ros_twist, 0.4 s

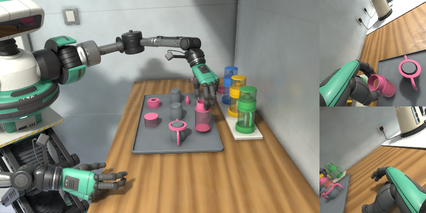R 547 28 46, -2 94 -34, 100 3 0, 74, tips 15 2 124, 24 91 125, 6 91 125, -10 40 66, -22 39 60. L 578 437 122, 1 0 -100, -93 38 -1, 38, tips 15 -22 124, 24 -75 125, 6 -74 125, -10 -40 63, -21 -39 57. Base. Camera 1083 -321 516, -63 66 -41, 74 67 -5

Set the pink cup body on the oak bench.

right_twist: {linear: {x: 0.000, y: 0.000, z: 0.000}, angular: {x: 0.00, y: 0.00, z: 0.00}}
right_gripper: {position: 0.074}
right_thumb: {thumb_x: 0.000, thumb_y: 0.000, thumb_z: 0.000}
right_index: {index_x: 0.000, index_y: 0.000, index_z: 0.000}
right_middle: {middle_x: 0.000, middle_y: 0.000, middle_z: 0.000}
right_ring: {ring_x: 0.000, ring_y: 0.000, ring_z: 0.000}
right_little: {little_x: 0.000, little_y: 0.000, little_z: 0.000}
left_twist: {linear: {x: -0.014, y: -0.113, z: 0.152}, angular: {x: 0.00, y: 0.00, z: 0.00}}
left_gripper: {position: 0.023}
left_thumb: {thumb_x: 0.000, thumb_y: 0.000, thumb_z: 0.000}
left_index: {index_x: 0.000, index_y: 0.000, index_z: 0.000}
left_middle: {middle_x: 0.002, middle_y: 0.003, middle_z: 0.000}
left_ring: {ring_x: 0.000, ring_y: 0.000, ring_z: -0.007}
left_little: {little_x: -0.001, little_y: 0.000, little_z: -0.004}
cmd_vel: {linear: {x: 0.000, y: 0.000}, angular: {z: 0.000}}
